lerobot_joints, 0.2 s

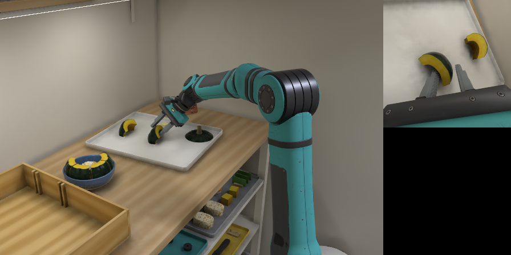R joints 23 9 102 45 59 37, 782 -164 42, 49 45 -75, 83 1 55, 37. Base. Camera -240 724 668, 63 -66 -42, -72 -69 1
{"j1.pos": 23.4, "j2.pos": 8.5, "j3.pos": 101.9, "j4.pos": 45.2, "j5.pos": 58.8, "j6.pos": 37.4, "grip.pos": 33, "forward.pos": 0.0, "left.pos": 0.0, "turn_left.pos": 0.0}

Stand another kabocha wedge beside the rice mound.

{"j1.pos": 23.0, "j2.pos": 8.8, "j3.pos": 102.1, "j4.pos": 45.5, "j5.pos": 58.2, "j6.pos": 37.3, "grip.pos": 33, "forward.pos": -0.1, "left.pos": 0.0, "turn_left.pos": 0.0}
